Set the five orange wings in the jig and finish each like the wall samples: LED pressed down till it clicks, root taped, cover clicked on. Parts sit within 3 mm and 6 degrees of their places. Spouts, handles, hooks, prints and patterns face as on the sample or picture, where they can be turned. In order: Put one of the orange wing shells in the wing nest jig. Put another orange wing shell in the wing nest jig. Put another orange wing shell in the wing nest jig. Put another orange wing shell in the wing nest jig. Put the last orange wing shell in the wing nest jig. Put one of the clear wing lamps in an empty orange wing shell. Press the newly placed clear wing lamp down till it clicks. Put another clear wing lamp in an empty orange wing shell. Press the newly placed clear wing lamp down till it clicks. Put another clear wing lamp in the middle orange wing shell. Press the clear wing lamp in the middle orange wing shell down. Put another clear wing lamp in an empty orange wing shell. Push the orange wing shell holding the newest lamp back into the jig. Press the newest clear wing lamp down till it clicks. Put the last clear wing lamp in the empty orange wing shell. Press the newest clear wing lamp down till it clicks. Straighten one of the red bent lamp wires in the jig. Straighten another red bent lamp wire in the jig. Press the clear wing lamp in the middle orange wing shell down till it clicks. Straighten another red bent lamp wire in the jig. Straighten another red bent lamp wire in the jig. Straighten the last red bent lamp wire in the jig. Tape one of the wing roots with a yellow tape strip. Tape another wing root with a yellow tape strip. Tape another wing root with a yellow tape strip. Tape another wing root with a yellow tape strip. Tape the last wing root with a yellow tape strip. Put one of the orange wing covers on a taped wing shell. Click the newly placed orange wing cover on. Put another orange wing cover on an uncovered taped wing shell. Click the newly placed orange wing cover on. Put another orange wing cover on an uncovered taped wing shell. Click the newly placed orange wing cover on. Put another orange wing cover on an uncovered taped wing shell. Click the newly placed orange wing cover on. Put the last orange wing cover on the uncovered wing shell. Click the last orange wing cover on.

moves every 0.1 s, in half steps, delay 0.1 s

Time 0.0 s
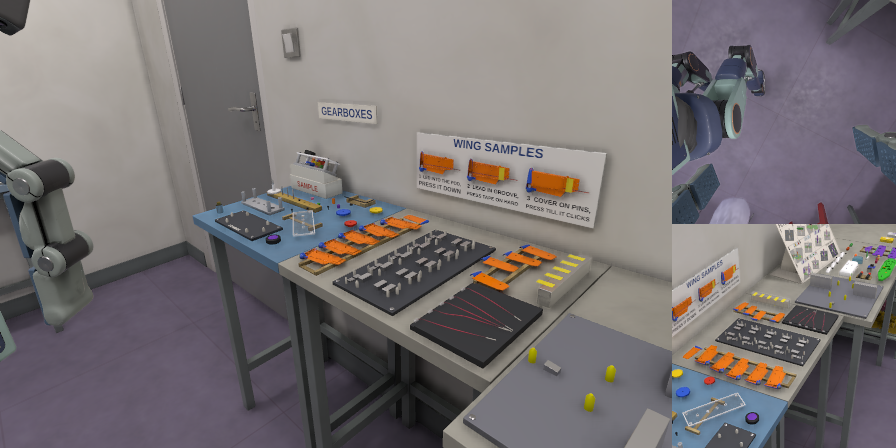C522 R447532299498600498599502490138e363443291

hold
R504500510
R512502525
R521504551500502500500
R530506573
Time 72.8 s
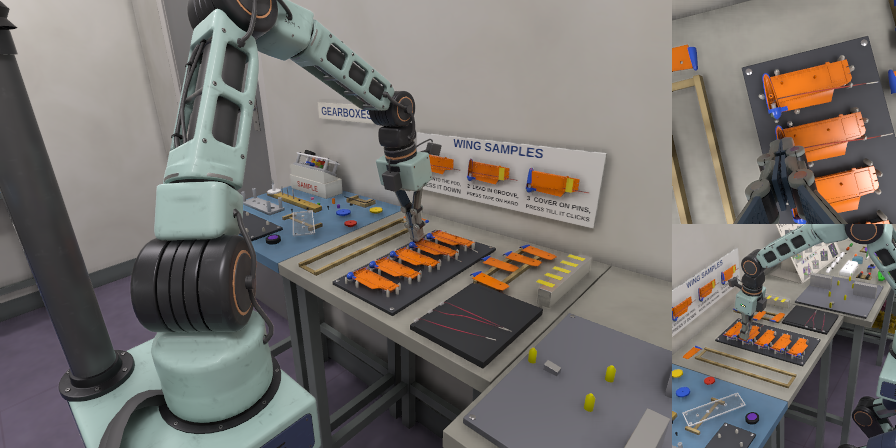C522 R540598462518598511567496426000e471487403

hold
hold
hold
R501490493
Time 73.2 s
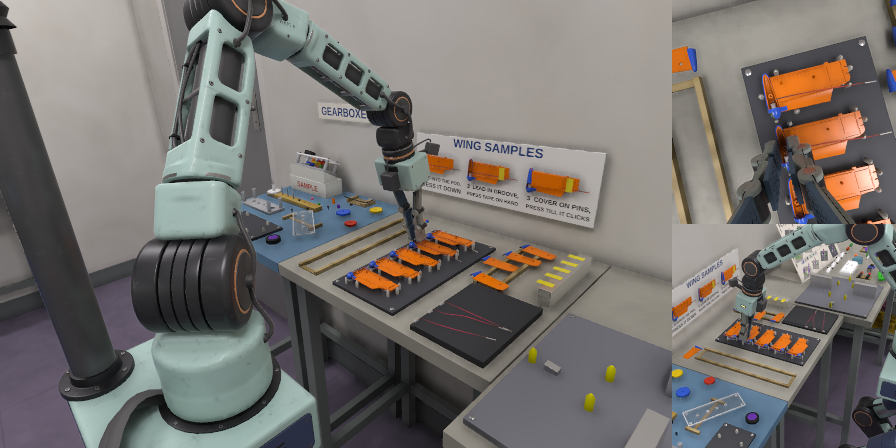C522 R540598462519598511566495425010e469487404

R500480480500500500503
R496482452499500499500
R492492425
R487494410499500499500
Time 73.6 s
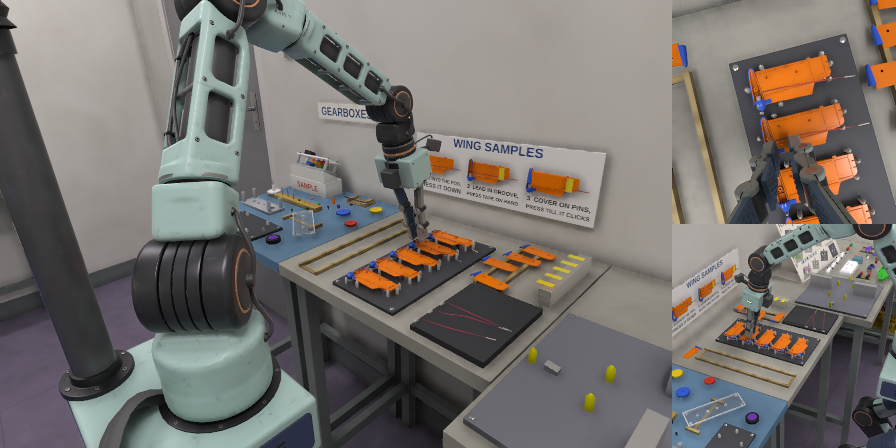C522 R540595455520597510566494425013e468484399

R487494401497500497500
R488494400496500499500
R490494398496500499500
R491496400496500499500
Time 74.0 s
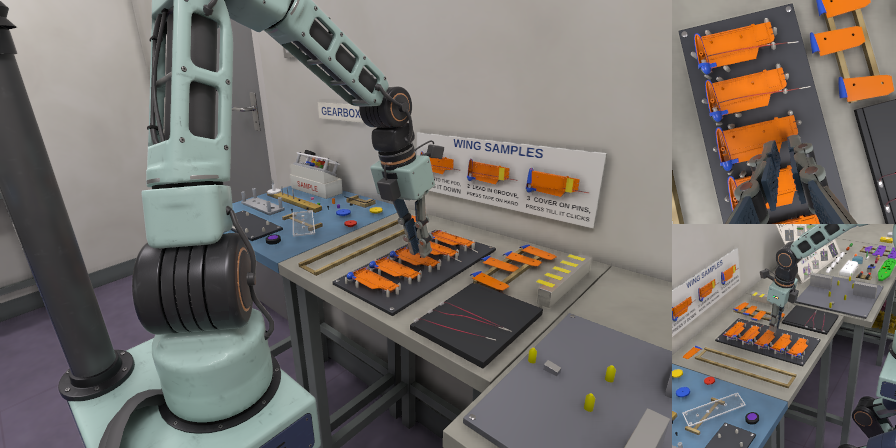C522 R537594433521597509566492425013e467476384

R496498401496500499500
R513504409496500499500
R526510419496500499500
R529512442
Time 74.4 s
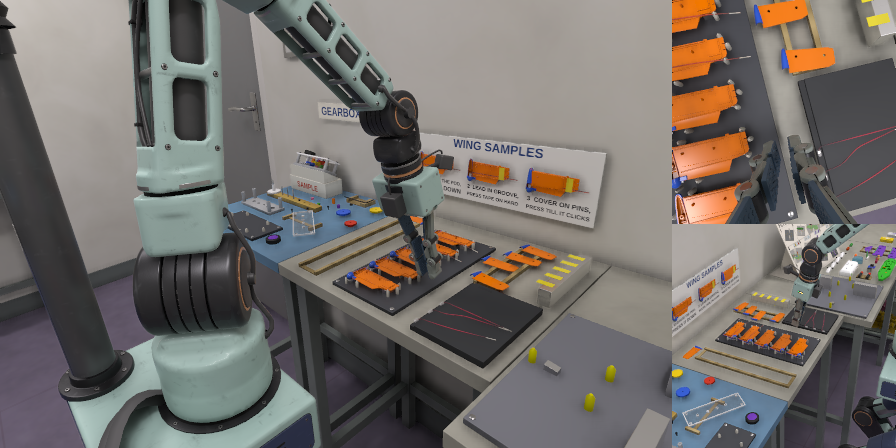C522 R539594412523597508567490426013e467471367

R523510464
R514506486497502497500
hold
hold
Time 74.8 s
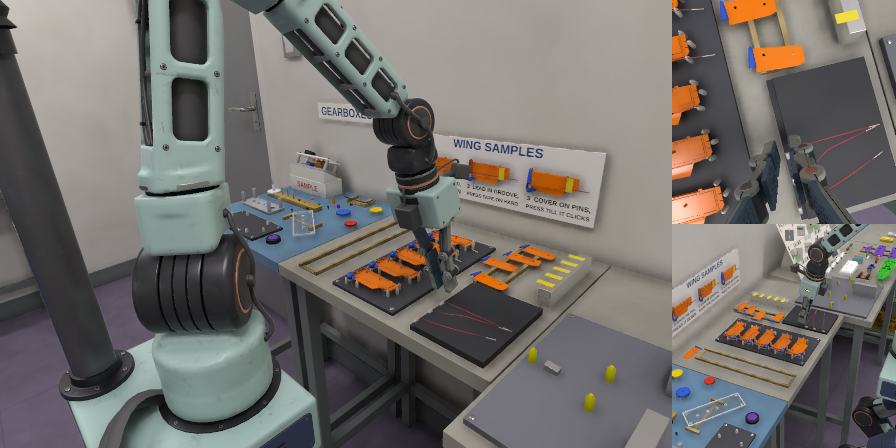C522 R543595406524597506566489426013e469471366

hold
R500504500496500499500
R497506500491502494500
R494512503487506487500e477508539
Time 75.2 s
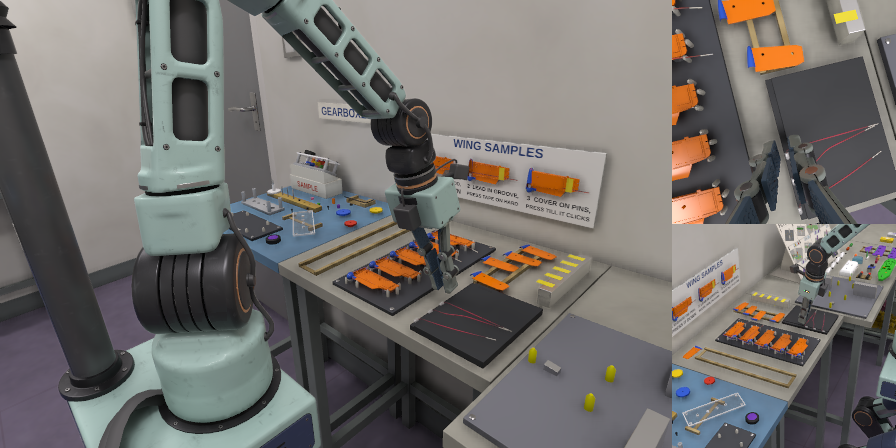C522 R543596406525597504566486426013e469471367

R493514504483510483500
R493516504481510482500
R496514501483508483500
R497512500487506487500
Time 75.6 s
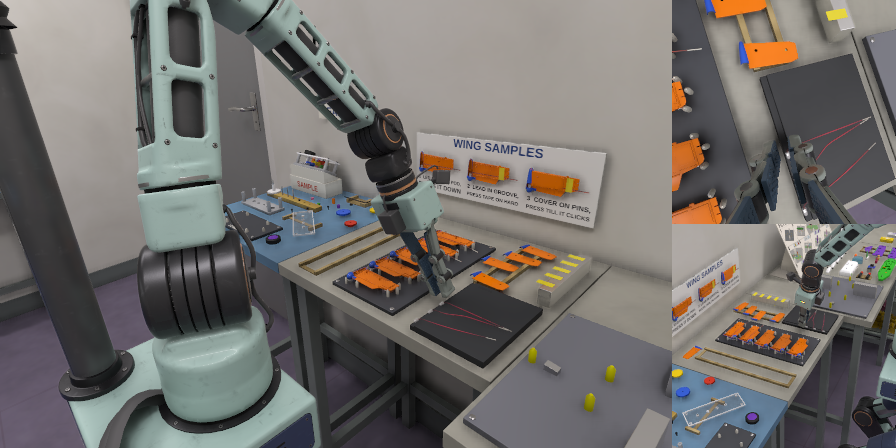C522 R541599406536593490558469425013e462473378

R501512501491504492500
R504512499
R504510499
R503506497
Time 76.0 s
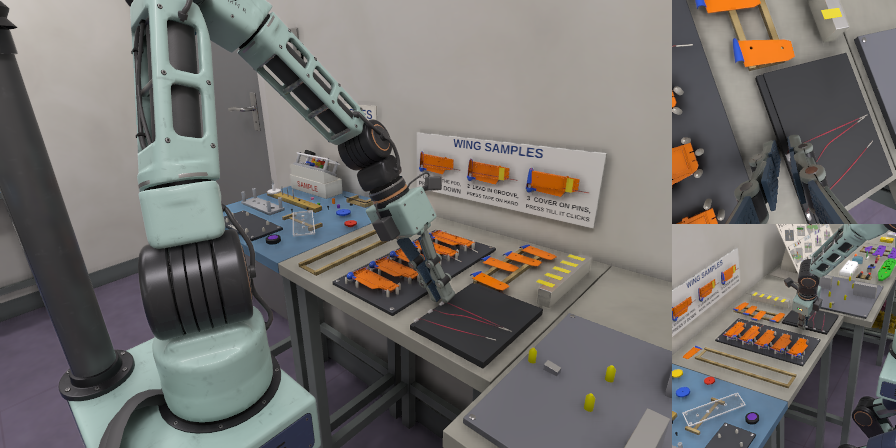C522 R542602406541590484554462425013e457477388

hold
hold
R500500500500500500487
hold
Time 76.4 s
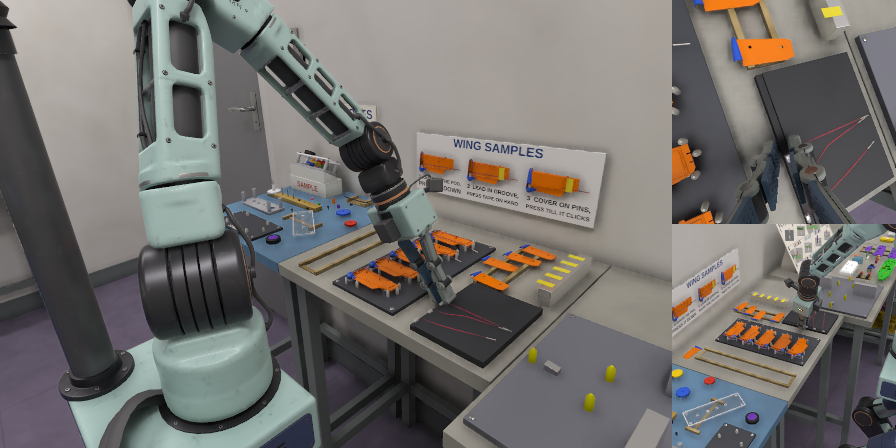C522 R542602406541590484554462425013e457478388

hold
hold
hold
hold
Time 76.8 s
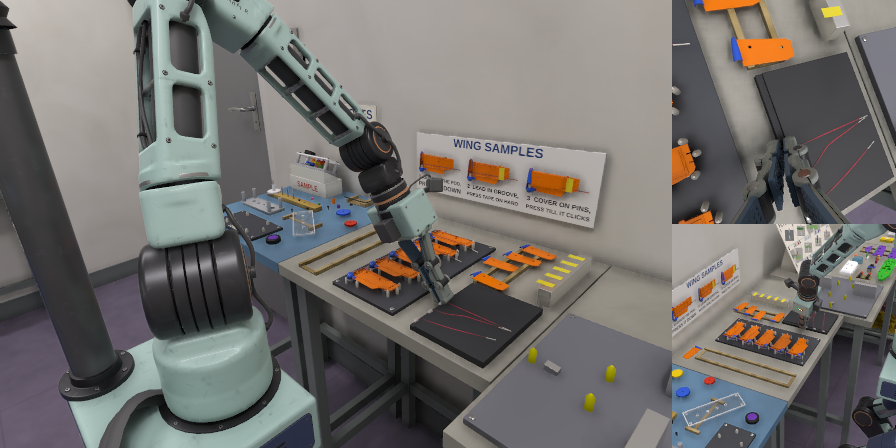C522 R542602406541590484554462425003e457478388

hold
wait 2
R499496501
R496494501
hold
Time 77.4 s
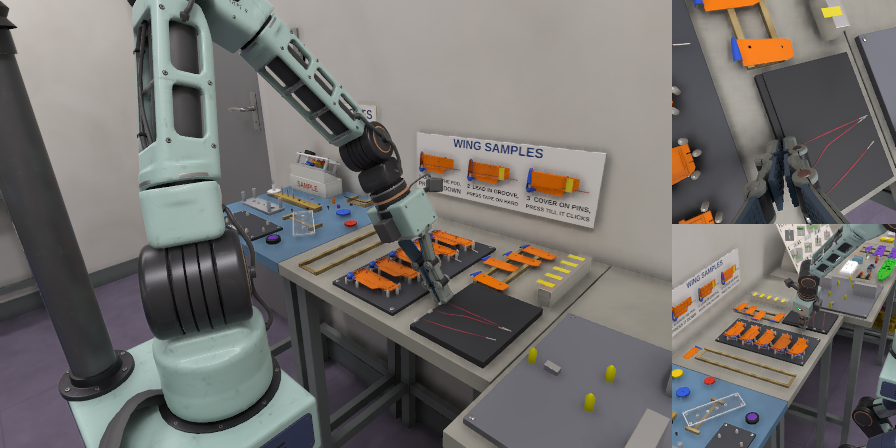C522 R542602406541590484554462425002e457477388

hold
hold
R500486506
R502474516
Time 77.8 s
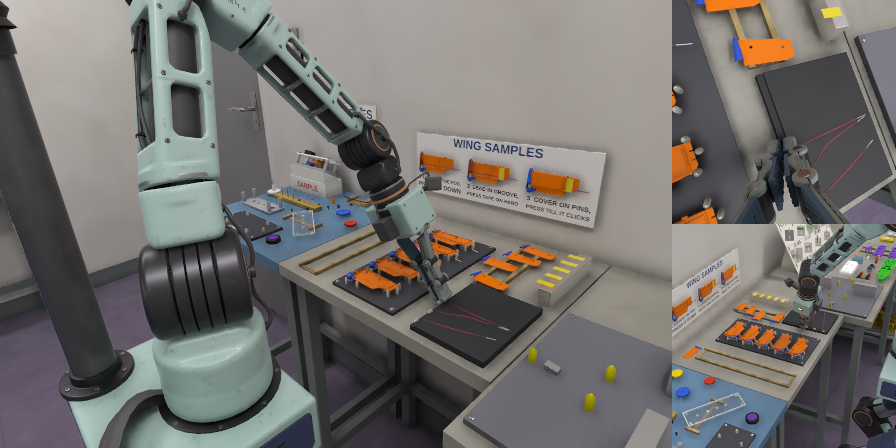C522 R541601406541590484554462425002e457477388

R503474540
R507480568500502500500
R509482586
R507484593501502501500
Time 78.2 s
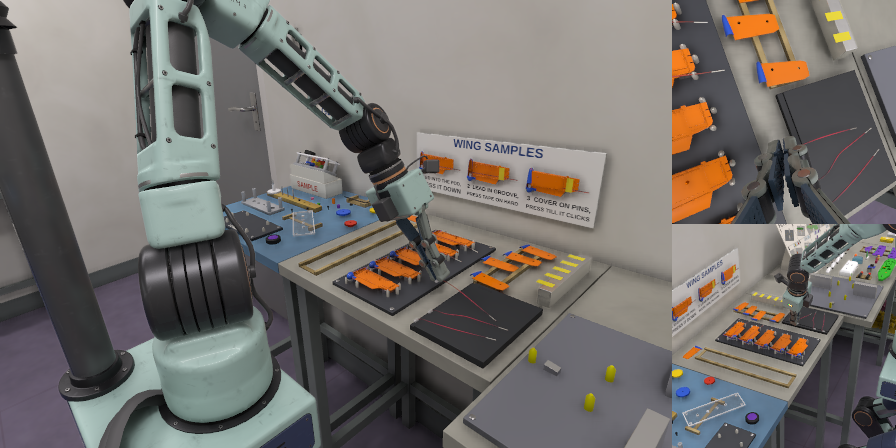C522 R542596417541590484554462425002e456478389

R499490596506500506500
R486500592513496510500
R470510580520494514500
R461518563524494518500
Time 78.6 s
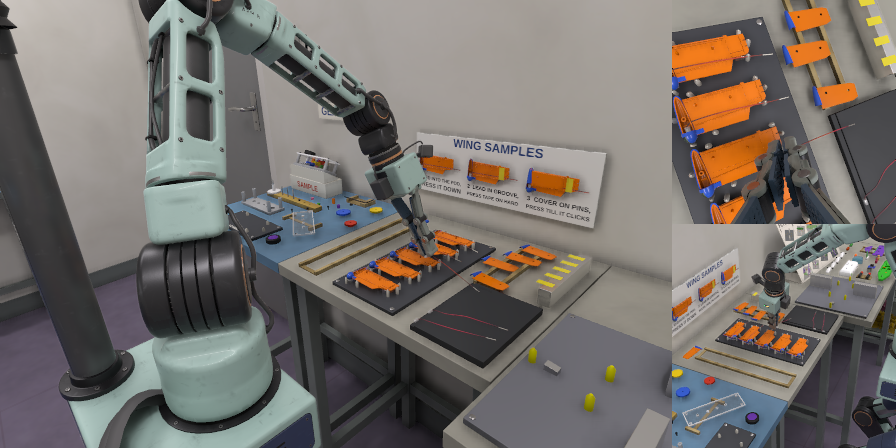C522 R540595438536593489556469423002e458482397

R460514553526492519500
R461508549522492518500
R470504537517496514500
R479502527513498510500
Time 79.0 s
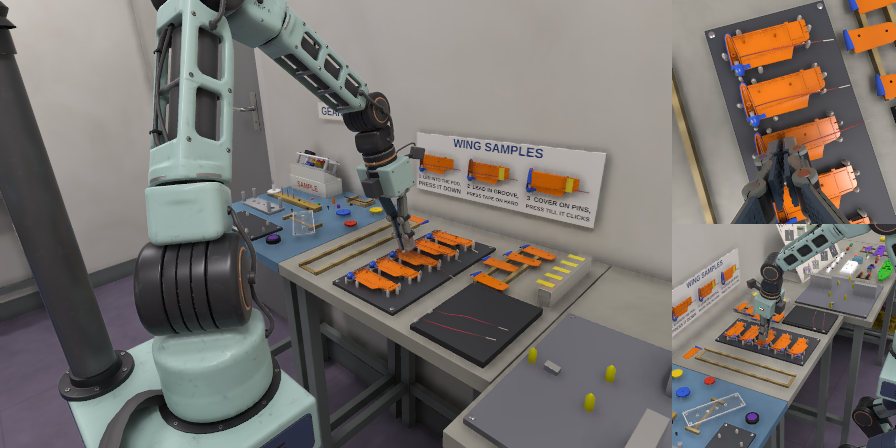C522 R532597449523597506563490423002e463480394

R490500513
hold
hold
hold
R497506500500498500500
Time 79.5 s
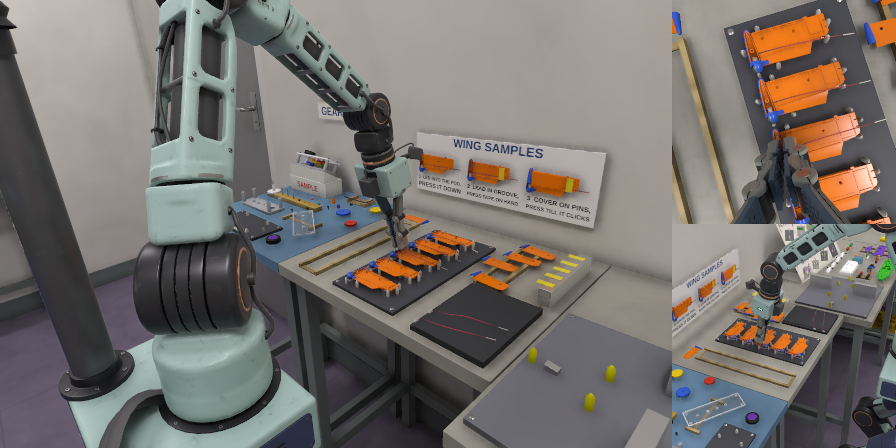C522 R530597452520597510563495423002e465480392

R493512502
R493512502
R496506501
R499502501
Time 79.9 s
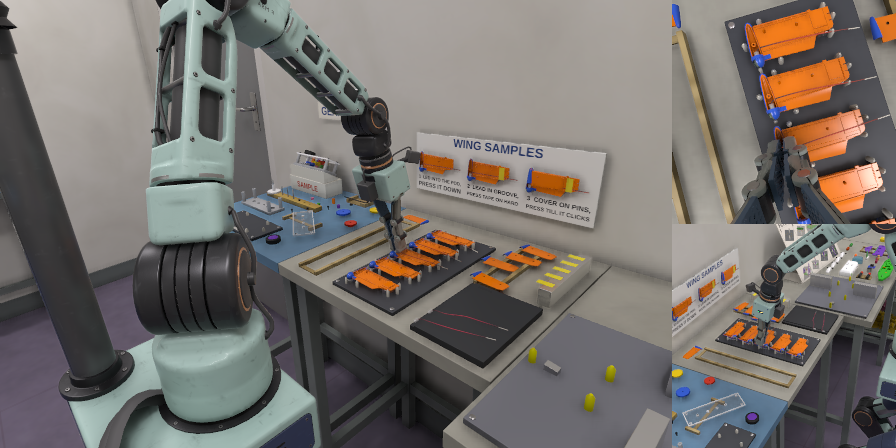C522 R529599452520597510564495423002e465480393

hold
hold
hold
R500500500499500501510
R500500500499500501504
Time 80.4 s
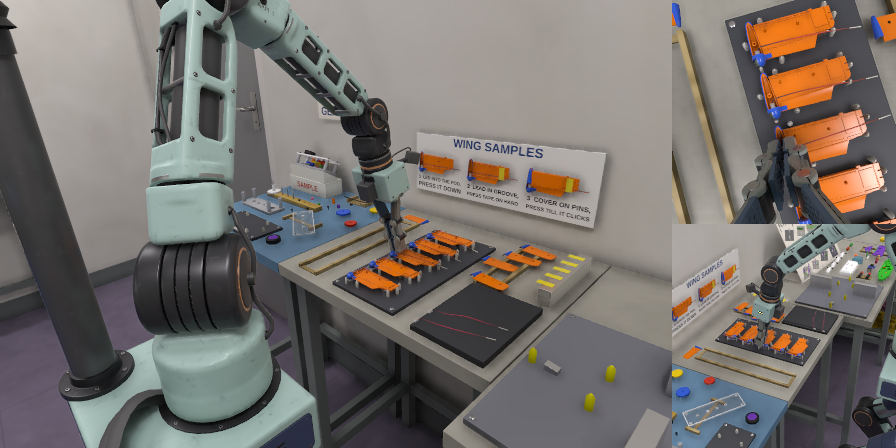C522 R528599452520597510564495423002e465480393

hold
hold
R501498499
R501494499
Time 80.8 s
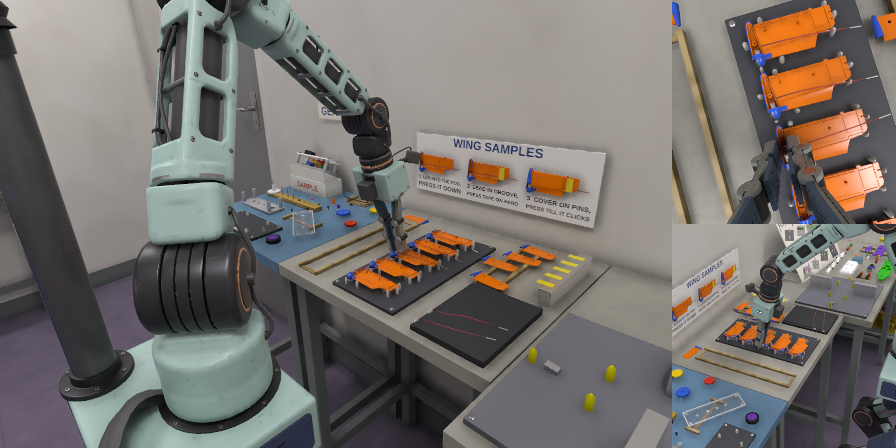C522 R528599452519598510564495423010e465480393

R500492500
hold
hold
hold
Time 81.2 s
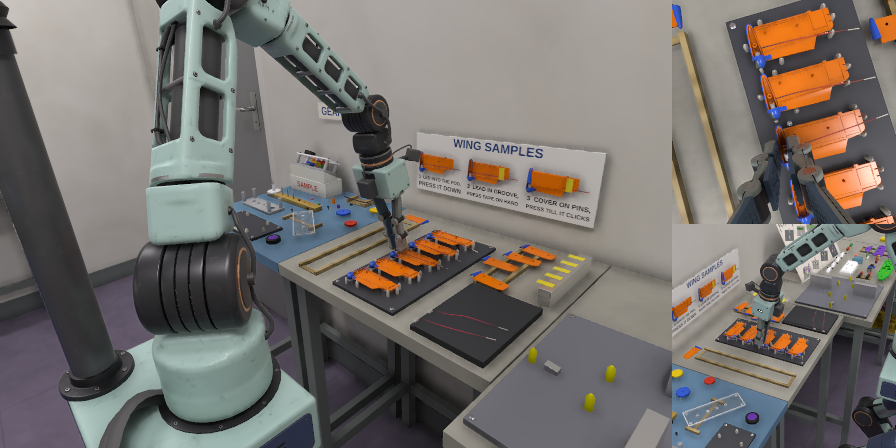C522 R528598452519598510564495423010e465480393

hold
hold
hold
hold
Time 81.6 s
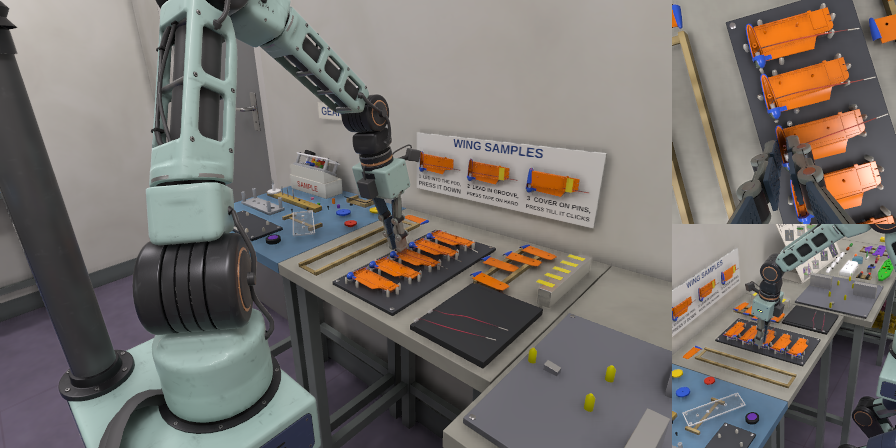C522 R528598452519598510564495423010e465480393

hold
hold
hold
R503502500501498504490
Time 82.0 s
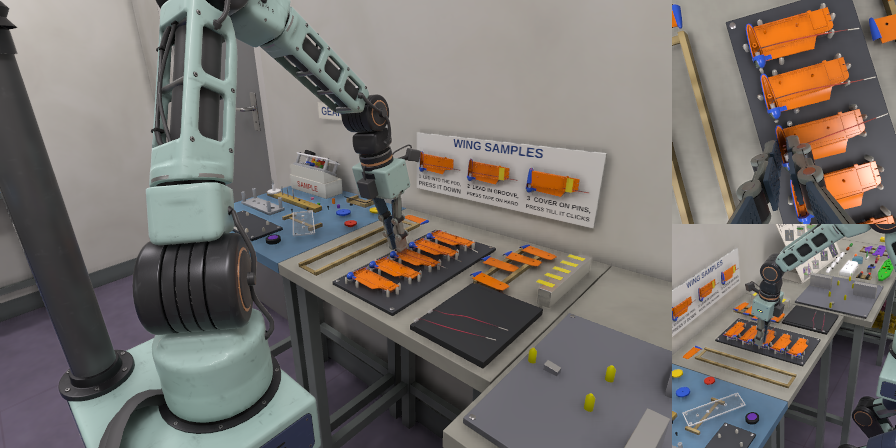C522 R528598452519598510564495423010e465480393

R503502500500498508500
R503502500500498511500
R501502501500496511500
R503500500499498507500
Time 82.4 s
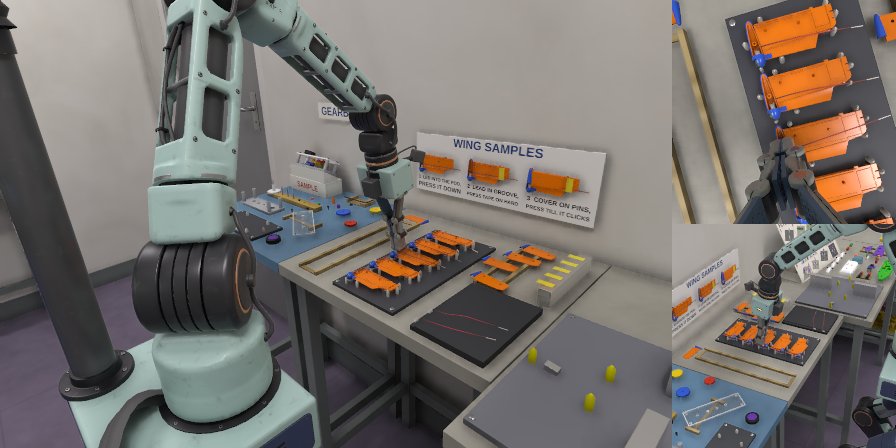C522 R529599452514598510565498424000e468480393

hold
R500502500
R500506500
R499508499500498500500
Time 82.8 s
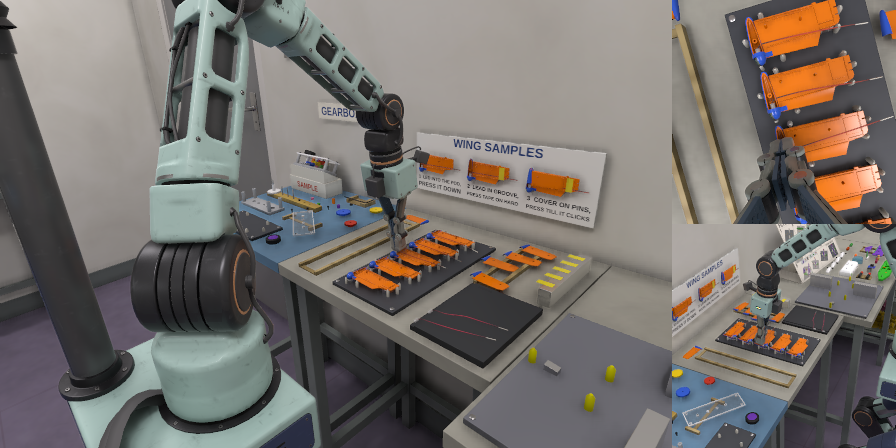C522 R529599452511599510566500425000e470481394

R499506499
R499508496500498500500
R499510496500498500500
R500516492500498500500
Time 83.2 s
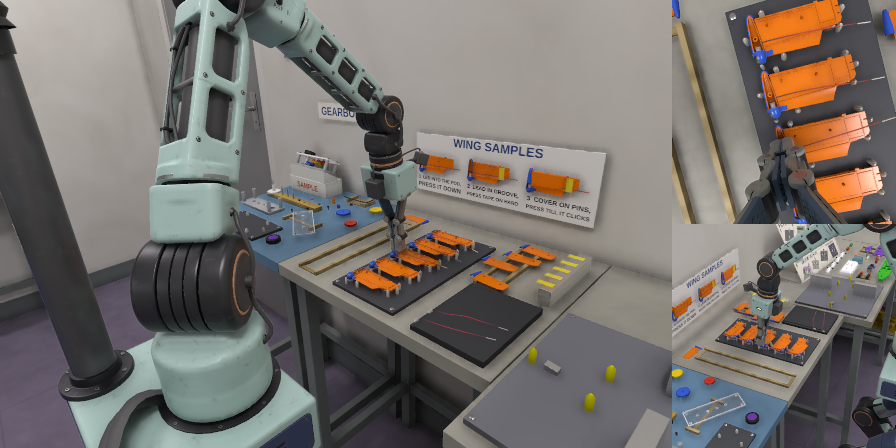C522 R529599452511599510567500426000e470481394

R503524491
R504532490
R505538489
R504540487
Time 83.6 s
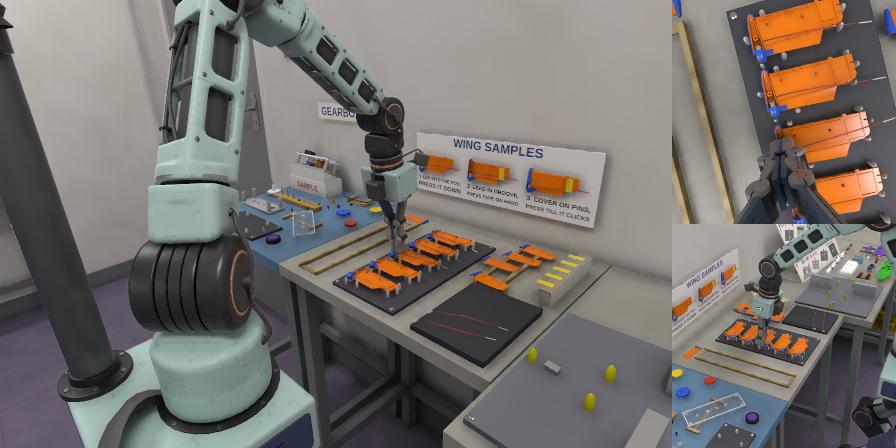C522 R529600451510599512567502426000e471480393

hold
hold
R503530491
R503518494e493508513
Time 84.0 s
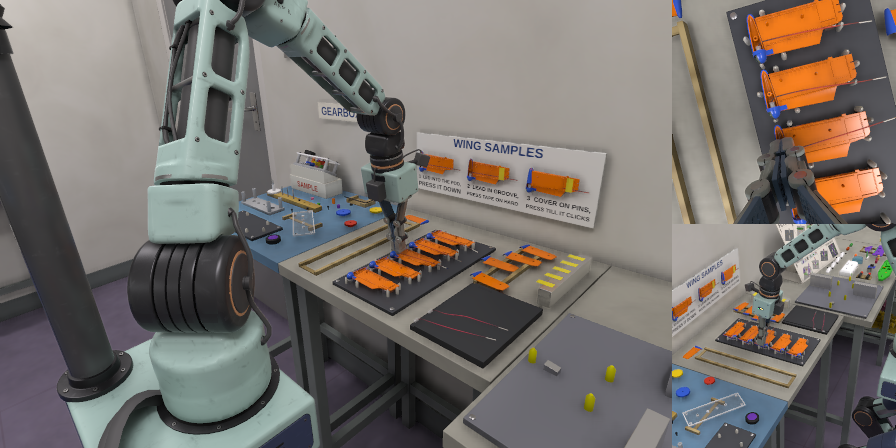C522 R529600451510599512567502426000e471480393

R501508496
R501500499
R500496500499500496500
R497494503500502492500
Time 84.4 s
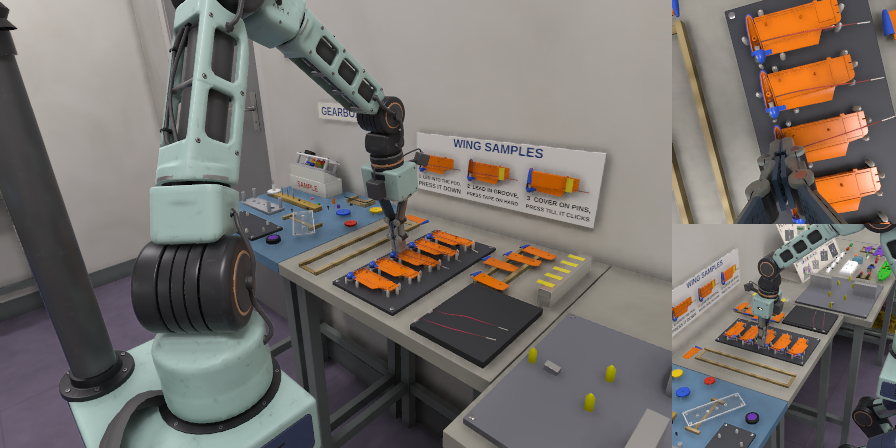C522 R529599451511599510567500426000e470481394

R496492501501502487500
R499494501501502487510
R499496501
hold
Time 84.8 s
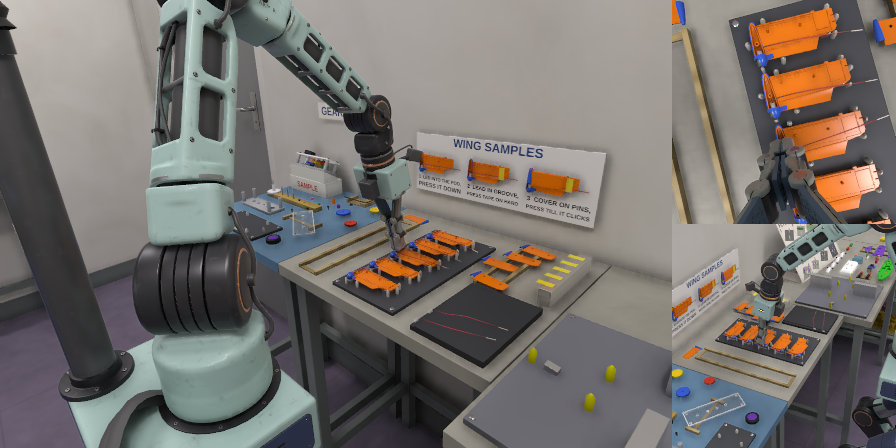C522 R529598452519598511566495425001e466480392

hold
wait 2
R501490490
R502480475
R502482443499500499503
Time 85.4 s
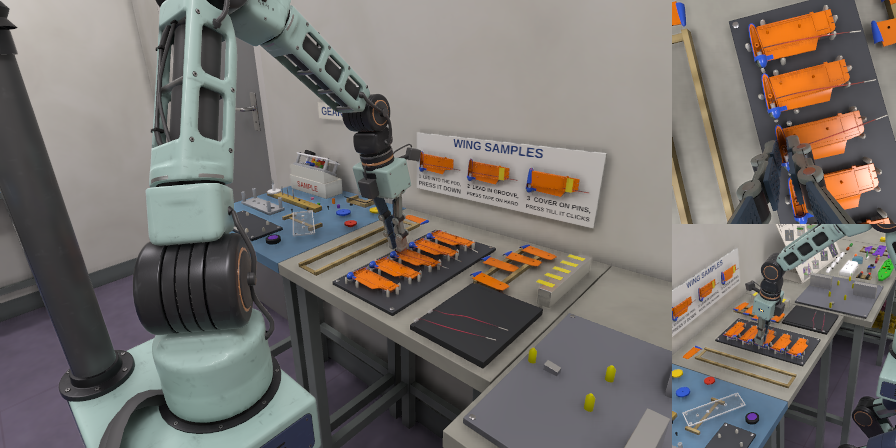C522 R529597451519598511566495425010e465479391

R500490414497500497500
R498492395497500497500
R500492388497500497500
R501494390496500499500
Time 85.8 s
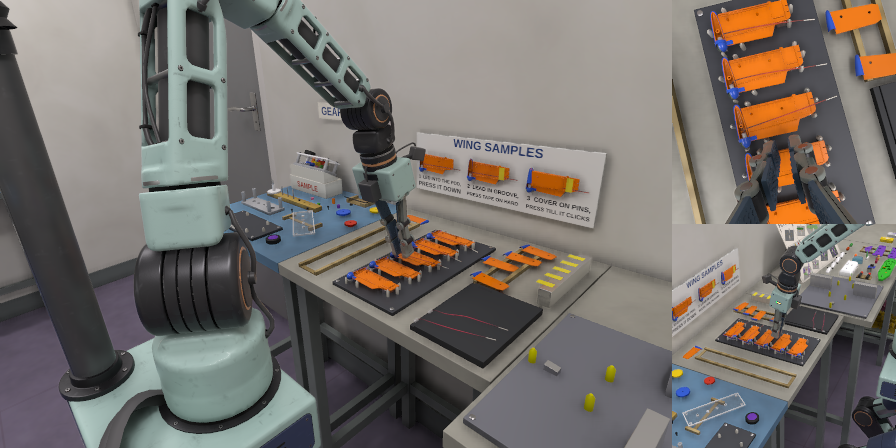C522 R529594434521597510566493425013e465473377

R505496391496500499500
R518504398494500497500
R530510409
R534512433496500499500
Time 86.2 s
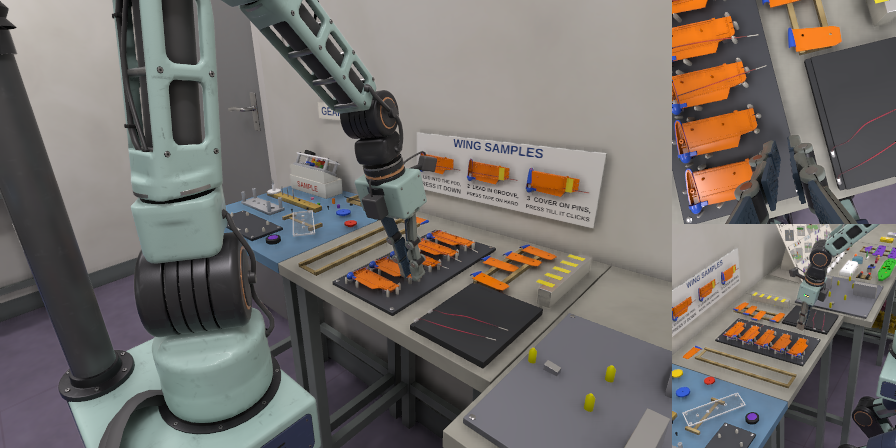C522 R531593411523597508566491426013e468469357

R528510457497500497500
R515506481
hold
hold
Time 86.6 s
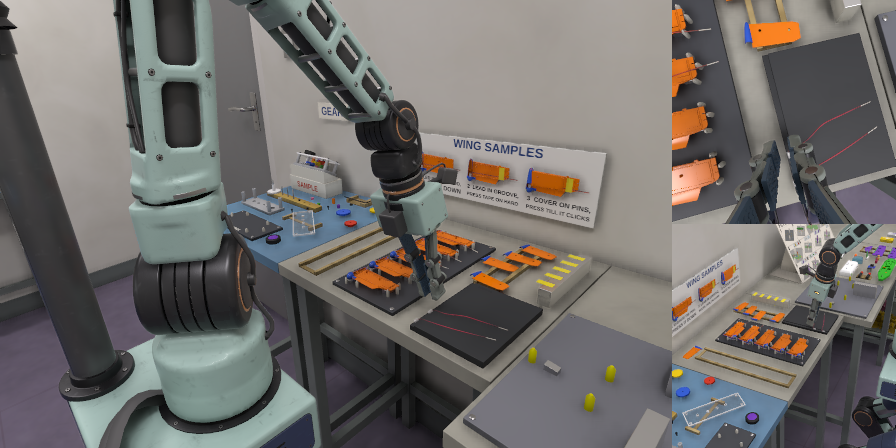C522 R536595400524597507566489426013e469469354

hold
hold
hold
R499504501494502497500
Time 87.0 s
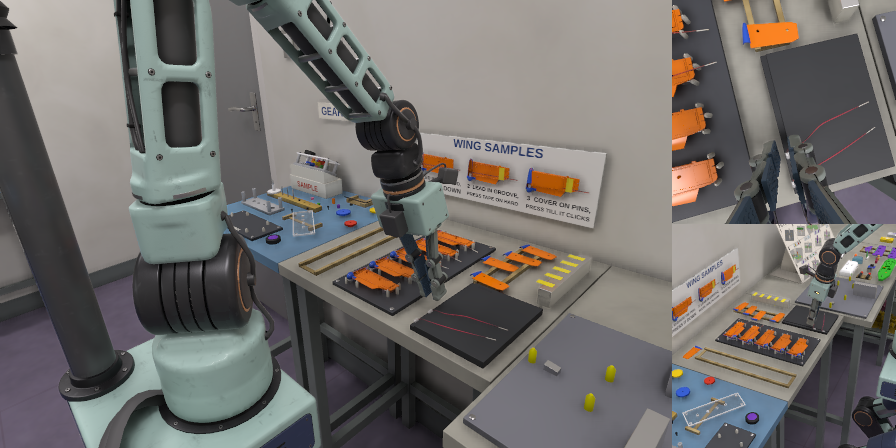C522 R537595400524597506566489426013e469469355

R497506503491502494500
R494512503487504487500
R493516502483506483500
R493516504481506482500
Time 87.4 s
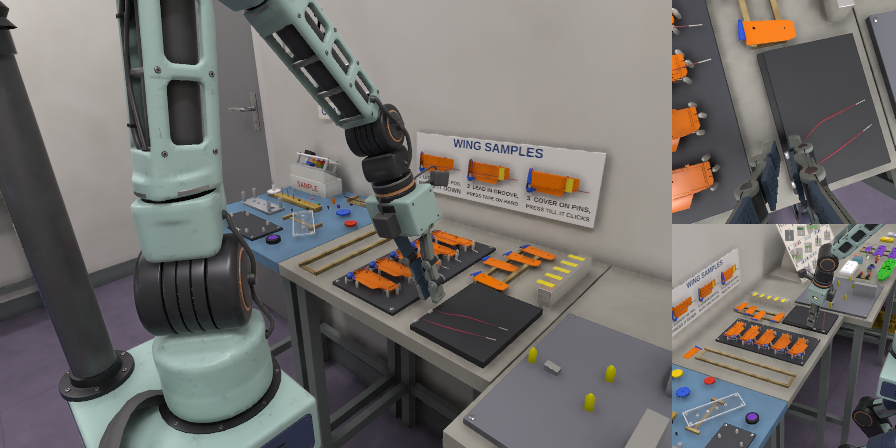C522 R536597400531595498563478426013e468469358

R494514503483506483500e477508561
R497512500487504487500
R500512500493502493500
R504512499497502497500
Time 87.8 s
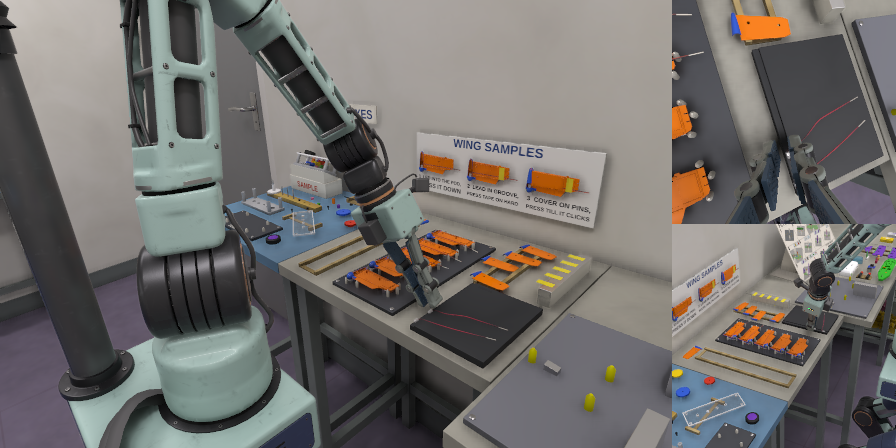C522 R535600401541590486557463427013e464471370

R504510499
R503506500
hold
hold
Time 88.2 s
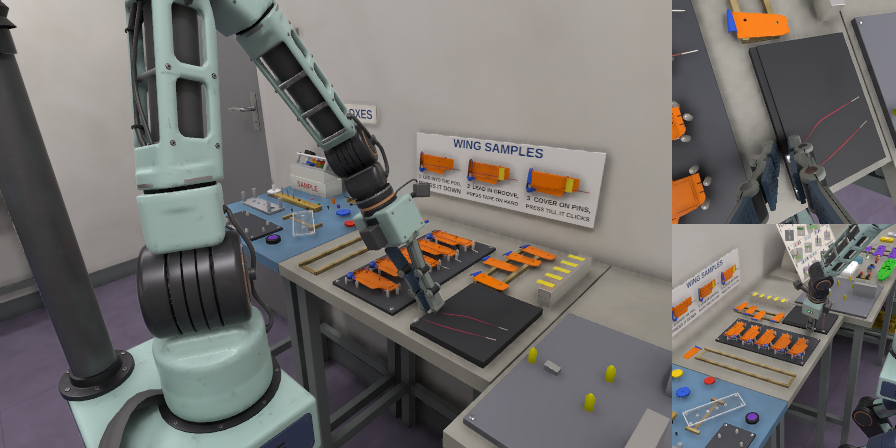C522 R536602401541590485557462427013e463472375

R500500500500500500487
hold
hold
hold
hold
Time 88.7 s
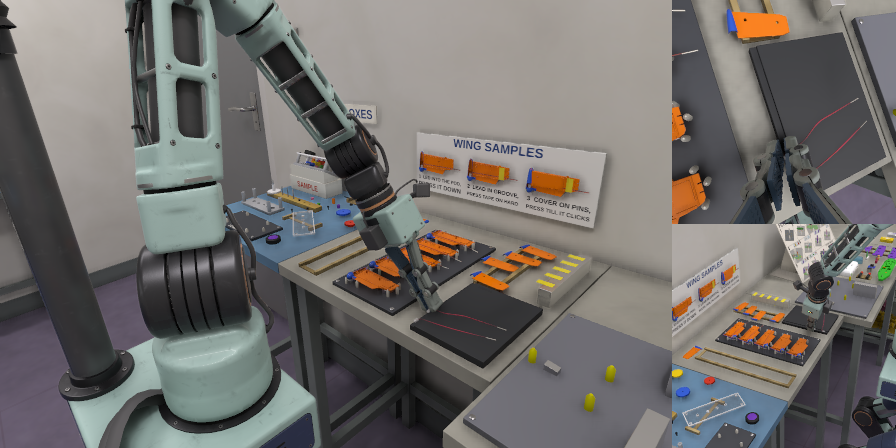C522 R536602401541590485557462427004e463472375

hold
hold
hold
hold
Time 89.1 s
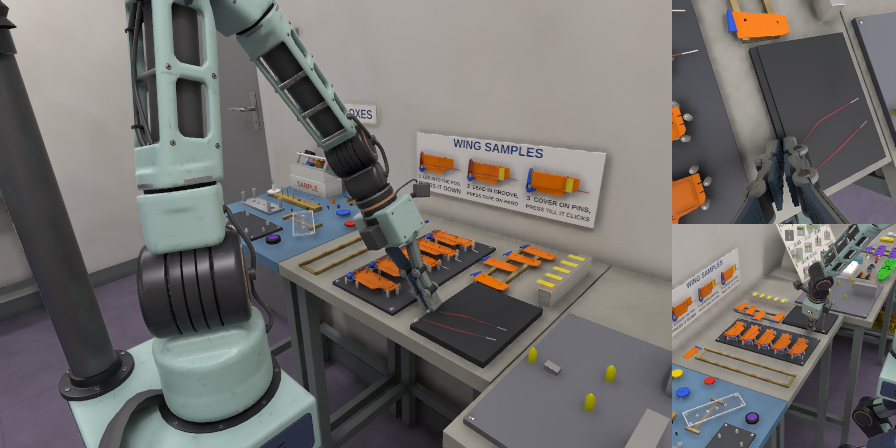C522 R536602401541590485557462427003e463472375

R497496500
R496494501
R497496500
hold
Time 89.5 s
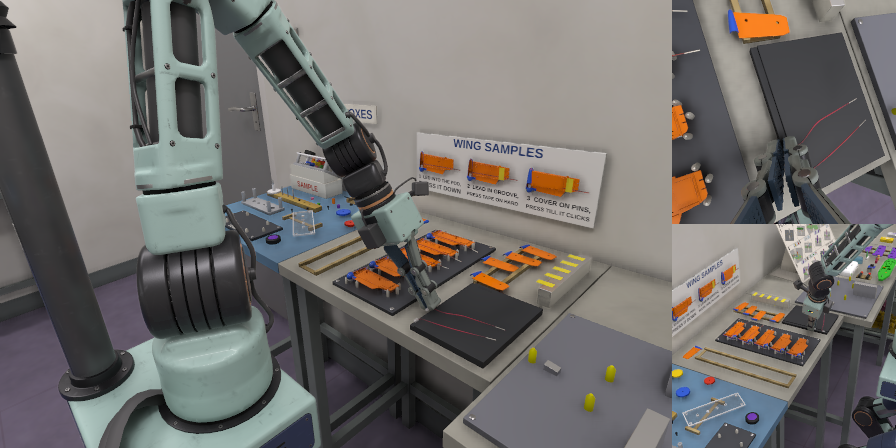C522 R535601401541590485557462427003e463472374

hold
R499486507
R498472520
R495470548500504500500
R491476578500506500500
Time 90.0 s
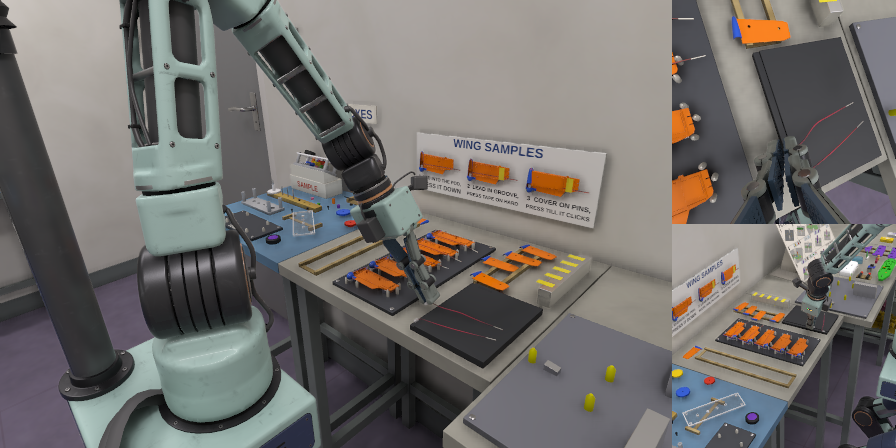C522 R535598403541590485557462427003e463471371

R485482596503504503500
R478486601509502506500
R466502590516500512500
R456518577523494519500
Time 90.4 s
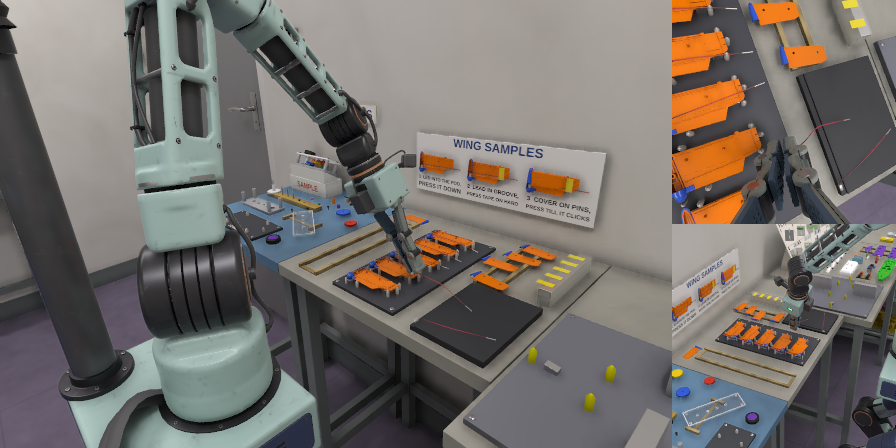C522 R531594422539591486555465424003e461474380

R454516564527492521500
R457510556526492519500
R467506543520494517500
R478502531514496511500
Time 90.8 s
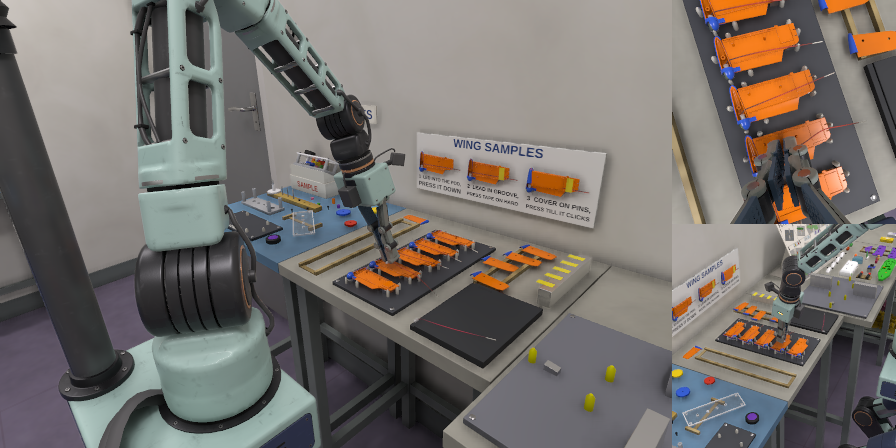C522 R521597437526597503562486422003e463474380

R488500516509498506500
R496500504
hold
hold
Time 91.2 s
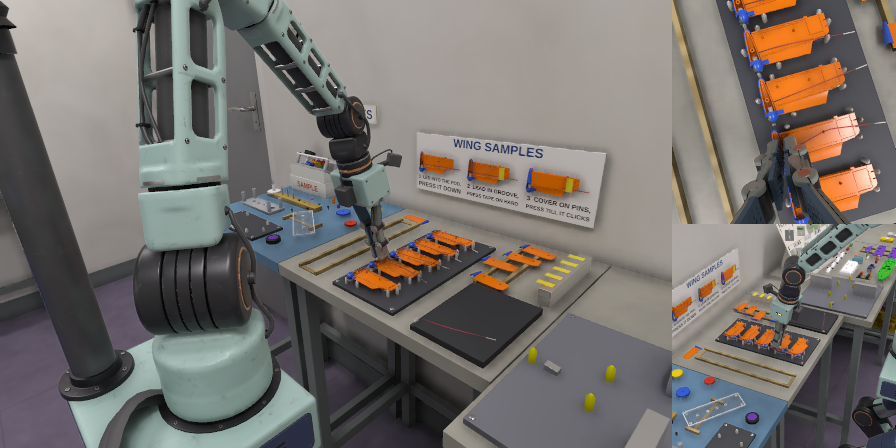C522 R518597441520597510563495423003e465473379

R494506500
R490510502499498501500
R492510503
R496508501
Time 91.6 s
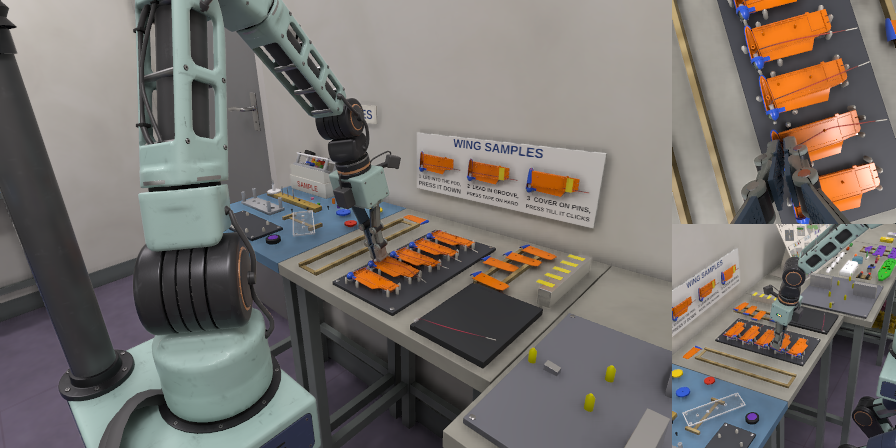C522 R517598441520597510564495423003e464474379

hold
hold
R497504500501500501510
R497504500501500501504
